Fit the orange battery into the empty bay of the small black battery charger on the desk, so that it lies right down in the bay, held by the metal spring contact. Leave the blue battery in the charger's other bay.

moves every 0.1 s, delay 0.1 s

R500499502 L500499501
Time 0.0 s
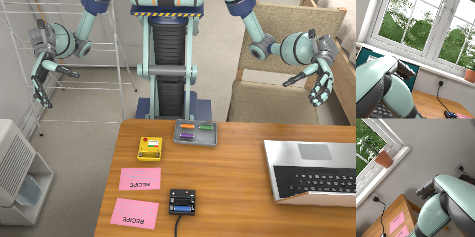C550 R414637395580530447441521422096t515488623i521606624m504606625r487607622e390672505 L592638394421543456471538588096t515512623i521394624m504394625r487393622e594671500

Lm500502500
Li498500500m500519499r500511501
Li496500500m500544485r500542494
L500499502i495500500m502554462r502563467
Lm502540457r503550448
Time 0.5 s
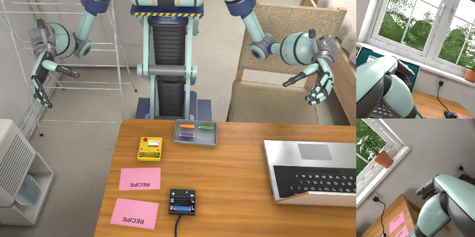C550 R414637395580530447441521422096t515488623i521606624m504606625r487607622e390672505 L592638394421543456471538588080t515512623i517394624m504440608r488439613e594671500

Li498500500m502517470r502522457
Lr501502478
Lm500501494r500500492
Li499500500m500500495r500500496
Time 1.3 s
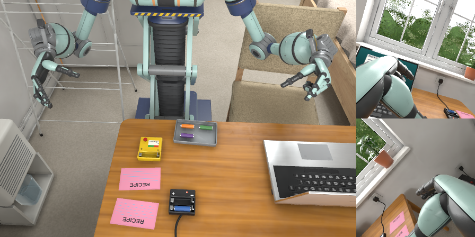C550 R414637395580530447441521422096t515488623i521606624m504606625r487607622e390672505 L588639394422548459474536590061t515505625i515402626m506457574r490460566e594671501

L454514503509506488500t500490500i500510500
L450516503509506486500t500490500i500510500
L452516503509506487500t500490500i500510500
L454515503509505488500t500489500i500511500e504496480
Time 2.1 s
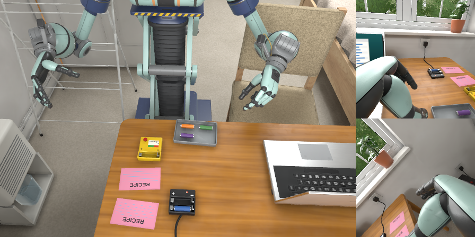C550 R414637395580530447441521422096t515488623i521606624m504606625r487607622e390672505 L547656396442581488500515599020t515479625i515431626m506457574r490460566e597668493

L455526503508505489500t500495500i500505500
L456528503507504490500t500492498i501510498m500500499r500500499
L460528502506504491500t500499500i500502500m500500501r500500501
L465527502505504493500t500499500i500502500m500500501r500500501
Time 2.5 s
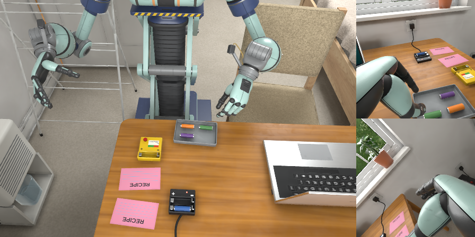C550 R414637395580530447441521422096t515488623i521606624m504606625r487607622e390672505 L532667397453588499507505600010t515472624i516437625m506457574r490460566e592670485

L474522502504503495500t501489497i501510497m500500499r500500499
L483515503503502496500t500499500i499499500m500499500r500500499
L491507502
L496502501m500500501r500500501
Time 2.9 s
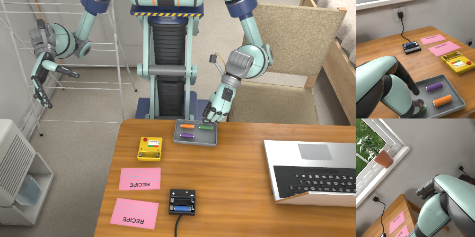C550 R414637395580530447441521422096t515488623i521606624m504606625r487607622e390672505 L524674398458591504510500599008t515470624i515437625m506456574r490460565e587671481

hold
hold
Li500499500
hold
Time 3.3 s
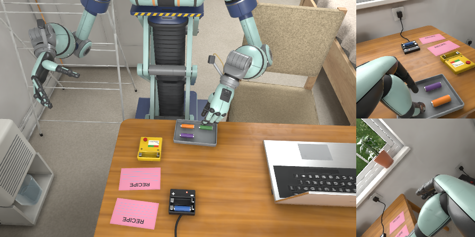C550 R414637395580530447441521422096t515488623i521606624m504606625r487607622e390672505 L524674397458591504510500599011t515472624i515435625m506456575r490460566e587671481

hold
L501499502
hold
hold
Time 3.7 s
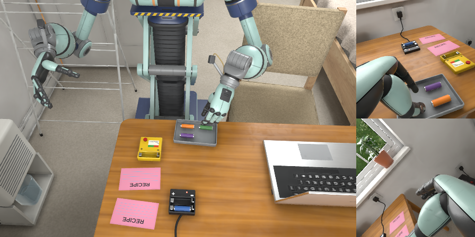C550 R414637395580530447441521422096t515488623i521606624m504606625r487607622e390672505 L524674398458591504510500599012t515472624i515435625m506456575r490460566e587671482

L499499502
L496502502
L491505501
L482511500500499500500
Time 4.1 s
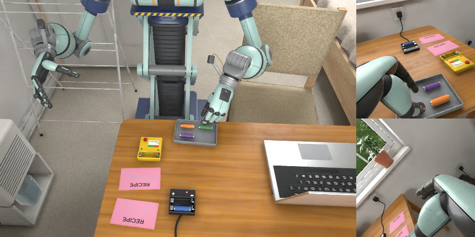C550 R414637395580530447441521422096t515488623i521606624m504606625r487607622e390672505 L522675398458591504510500599012t515472624i515435625m506456575r490460566e586672482

L476515499
L480516500
L490515501
L497514502
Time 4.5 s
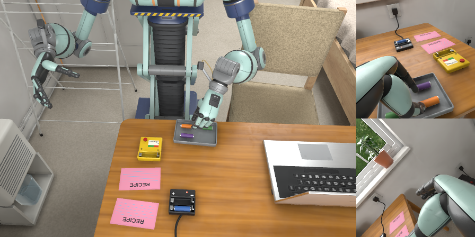C550 R414637395580530447441521422096t515488623i521606624m504606625r487607622e390672505 L515682397458591504509500600012t515472624i515435625m506456575r490460566e580675482

L499512501
L500509501
L500506501
hold
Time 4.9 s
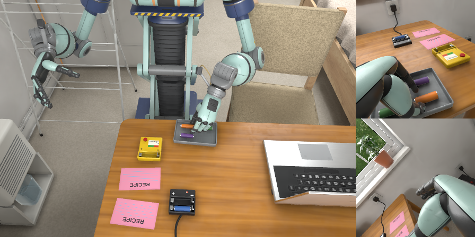C550 R414637395580530447441521422096t515488623i521606624m504606625r487607622e390672505 L515686397458591504509500600012t515472624i515435625m506456575r490460566e580675484

hold
Lt500498500i500501500
Lt499495500i500504500
hold
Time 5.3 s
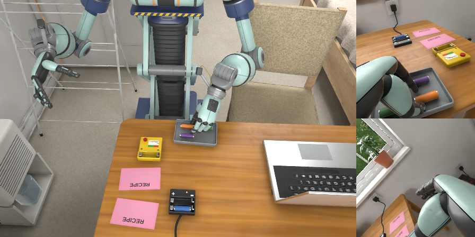C550 R414637395580530447441521422096t515488623i521606624m504606625r487607622e390672505 L515686397458591504509500600010t516471624i515436625m506456574r490460566e580675484

Lt499495500i500504500
Lt499495500i500504500
L500501501t499495500i500504500
Lt499495500i500505500
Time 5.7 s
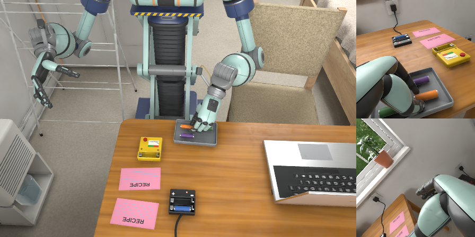C550 R414637395580530447441521422096t515488623i521606624m504606625r487607622e390672505 L515686397458591504509500600003t516467625i516440626m506457574r490460566e580675484

Lt499497499i500502499
L500501501t500495498i501504498m500500498r500500498
Lm500500497r500500497
Lt499493498i501505499m500500497r500500497
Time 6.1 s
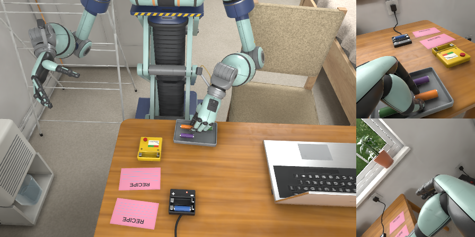C550 R414637395580530447441521422096t515488623i521606624m504606625r487607622e390672505 L515686397458591504509500600002t516467625i516442625m506456573r490460565e580675484

Lm500500497r500500497
hold
L500500501m500500497r500499498
L500497501
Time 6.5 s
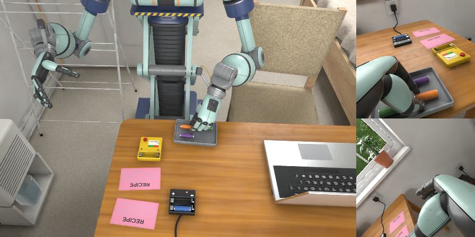C550 R414637395580530447441521422096t515488623i521606624m504606625r487607622e390672505 L515686397458591504509500600002t516466624i516442626m506456570r490459561e580675484

L500492501
L500483501
L500477501
L500475500
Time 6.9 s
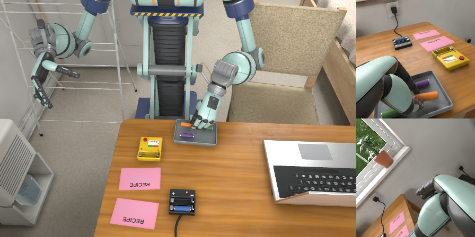C550 R414637395580530447441521422096t515488623i521606624m504606625r487607622e390672505 L515681397458591504509500600002t515466624i516441626m506456568r490459561e580675482

L500475497
L500477488498499499500t502494499
L499479478497499499500
L497485465495498498500
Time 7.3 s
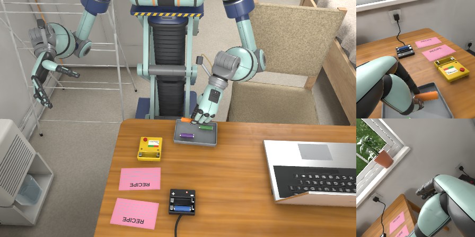C550 R414637395580530447441521422096t515488623i521606624m504606625r487607622e390672505 L514671392459591501508502600002t516466625i516441626m506456568r490459561e579672473

L496491455493497497500
L497495450492497496500
L497496450493497496500
L497497450494497495500
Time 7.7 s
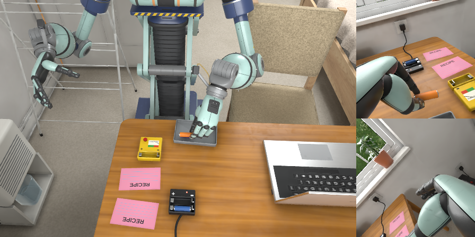C550 R414637395580530447441521422096t515488623i521606624m504606625r487607622e390672505 L513669372463593492505511599002t516466625i516441626m506456568r490459561e573668461

L496498451495498494500
L497500452496498492500
L496502452498497491500
L496504453501497489500
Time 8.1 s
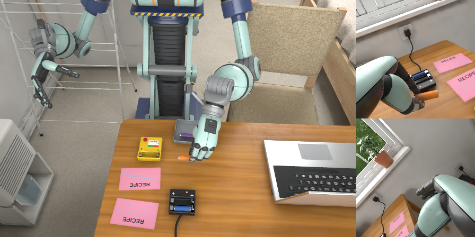C550 R414637395580530447441521422096t515488623i521606624m504606625r487607622e390672505 L512669350474596487503515599002t516466625i516441626m506456568r490459561e565660447

L495506455503498487500e476460457
L496507458503498486500e475455459
L499506463503497487500
L499503474503498490500
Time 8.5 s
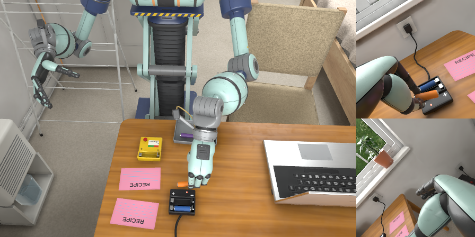C550 R414637395580530447441521422096t515488623i521606624m504606625r487607622e390672505 L511673332492599492502509600002t516466625i516441626m506456568r490459561e556645433

L499502485502499494500
L499501494500500497500
L500500500
hold
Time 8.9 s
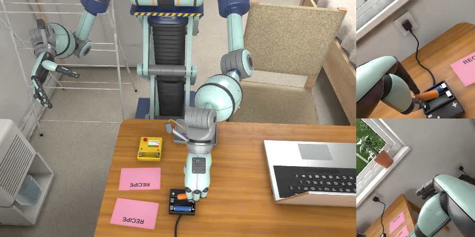C550 R414637395580530447441521422096t515488623i521606624m504606625r487607622e390672505 L511674327498600494502507600002t516466625i516441626m506456568r490459561e551640429

hold
L500500502
L500503502500500501500
L499508503500500503500
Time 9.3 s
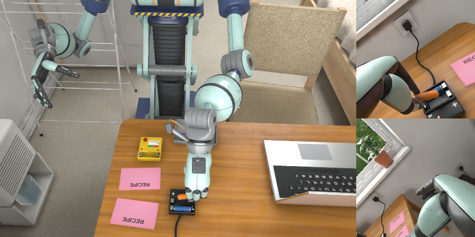C550 R414637395580530447441521422096t515488623i521606624m504606625r487607622e390672505 L511674327498600493502507600002t516466625i516441626m506456568r490459561e551640430

L499511503500500504500
L499512502500500504500
L498510502499500503500
L498507503500500502500
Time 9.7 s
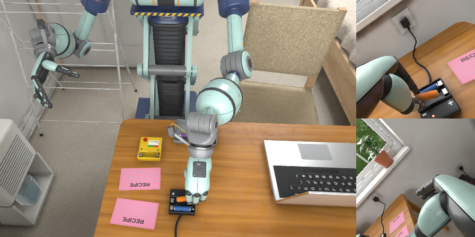C550 R414637395580530447441521422096t515488623i521606624m504606625r487607622e390672505 L510679327493599493502507600002t516466625i516441626m506456568r490459561e551643431

L498504503500500502500
L498501502500500503500
L499501502500500504500
L500500502500500504500
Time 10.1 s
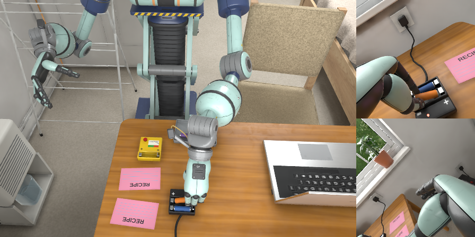C550 R414637395580530447441521422096t515488623i521606624m504606625r487607622e390672505 L509681327489599493501507600002t516466625i516441626m506456568r490459561e551643431

L500500503500500503500
L500499503500500502500
hold
hold
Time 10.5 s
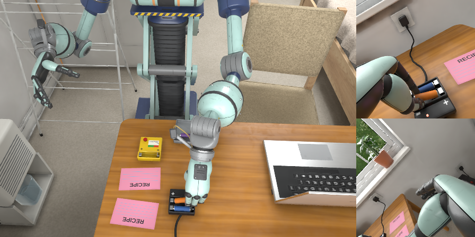C550 R414637395580530447441521422096t515488623i521606624m504606625r487607622e390672505 L509681328485599494501507600002t516466625i516441626m506456568r490459561e551644432

Lt500497499i500503499
Lt500499500i500501500
Lt500501500i500499500
hold
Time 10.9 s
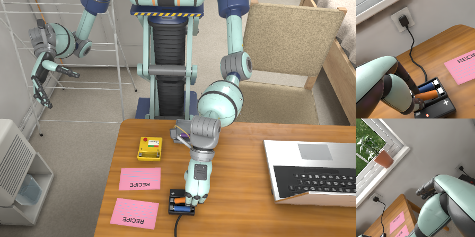C550 R414637395580530447441521422096t515488623i521606624m504606625r487607622e390672505 L509681328486599494501507600003t516466625i516440626m506456568r490459561e551644432

Lt500501500i500499500
Lt500501500i500498500
Lt500505500i499495500
Lt500504500
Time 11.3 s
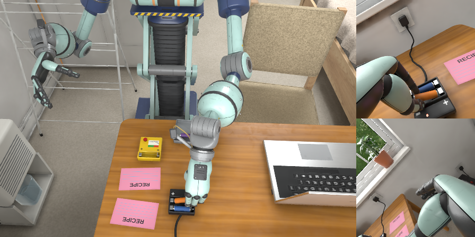C550 R414637395580530447441521422096t515488623i521606624m504606625r487607622e390672505 L509681328486599494501507600006t516469625i516438626m506456568r490459561e551644432

Li500498500m500500502r500501502
Lm500501503r500501504
L501496502499500501500t500499500i500501500m500501504
L501491503497500502500r500500503
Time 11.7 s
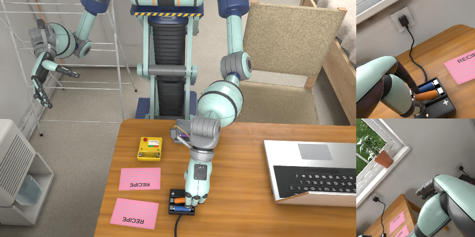C550 R414637395580530447441521422096t515488623i521606624m504606625r487607622e390672505 L509681327485599493501507600009t515471625i516436626m506457571r490460564e551644432

L501488502496500503500m500500502
L499487500495501503500m500499502
L497490496495501503500
L496495494495501503500
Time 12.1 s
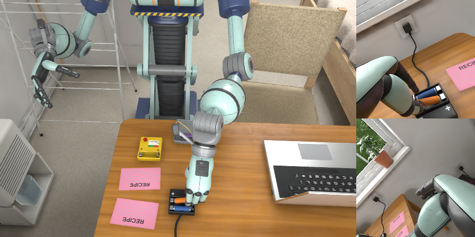C550 R414637395580530447441521422096t515488623i521606624m504606625r487607622e390672505 L508677326481597487501514599009t516470625i515436626m506457574r490460566e553646433

L497499494496500503500
L499503498
L499504501
L500505502
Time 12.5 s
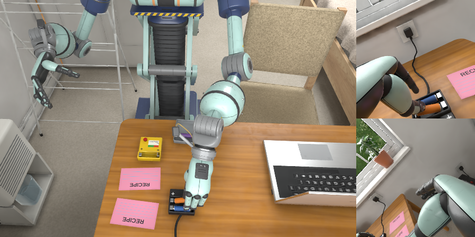C550 R414637395580530447441521422096t515488623i521606624m504606625r487607622e390672505 L507678324478596484501517599008t516470625i515436626m506456574r490460566e552646433

L500506502t499500499
L501508503
L501509503t499502500
L501509502t499503500
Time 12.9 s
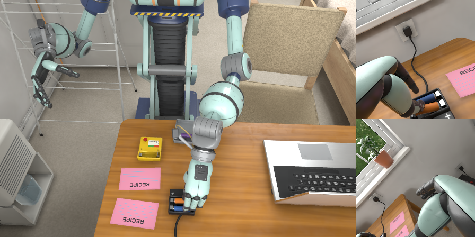C550 R414637395580530447441521422096t515488623i521606624m504606625r487607622e390672505 L507680324479596484501517599007t515469624i515436626m506456574r490460566e552646433

L500505502t499502500
L500502503
Lt500501501
hold
hold
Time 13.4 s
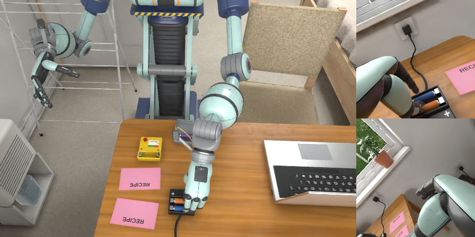C550 R414637395580530447441521422096t515488623i521606624m504606625r487607622e390672505 L507681324478596483501517599008t515469624i515436626m506456574r490460566e551646433

L500499503
L500494503t501503501i500499500
L501486502t501507501i500495500
L502477504499500500500t500509500i499492499
L507469513496499502500t500510500i500490500
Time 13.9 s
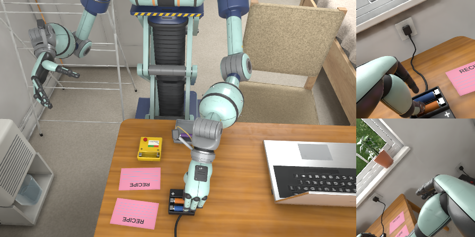C550 R414637395580530447441521422096t515488623i521606624m504606625r487607622e390672505 L507678324479596484501517599014t515474625i516434626m506456574r490460566e552646433

L513466522494499503500t500510500i500489500
L519467530492498504500t500510500i500489500
L520468532492498505500t500511500i500489500e528516517
L516476527493498504500t500511500i500489500
